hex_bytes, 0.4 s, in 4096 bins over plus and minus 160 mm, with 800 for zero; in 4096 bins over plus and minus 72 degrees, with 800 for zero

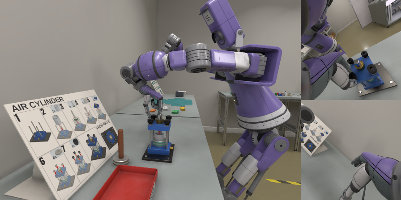R 35 11 1105, 0 100 0, -100 0 2, 96, tips 15 -12 123, 21 106 124, 4 106 125, -13 107 122. L 16 192 780, 1 100 1, -100 0 1, 10, tips 16 -29 124, 16 -63 126, 7 -45 63, -10 -43 56. Base. Camera 350, 0 16 99, 100 0 0

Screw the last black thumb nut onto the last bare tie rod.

8008008008008008000008008008008008008008008008008008008008007FF7CA7FC80053DD7380585880D7F97B0809800800800800800800800800800
